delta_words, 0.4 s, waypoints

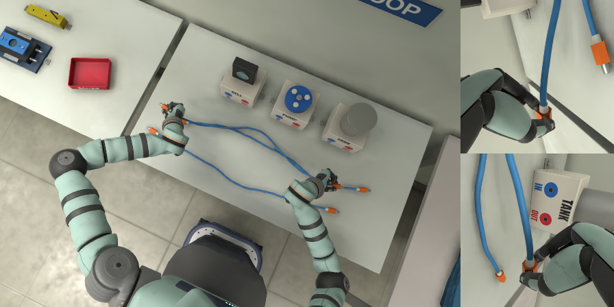R 346 1117 101, 70 64 -32, 30 13 94, 3, tips 14 30 104, 15 53 106, 5 38 52. L -213 1111 362, -66 62 42, -62 -14 -77, 2, tips 14 -30 104, 13 -53 106, 5 -38 52. Base. Camera 1214, 0 98 18, 100 0 0

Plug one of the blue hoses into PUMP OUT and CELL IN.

R left 31 up 9 away 1 tipnear 1 ccw 17 close 3t502518493i502481493m500500500 L right 20 up 7 near 22 cw 16 close 2t500482493i503519493m500500500 B500500500
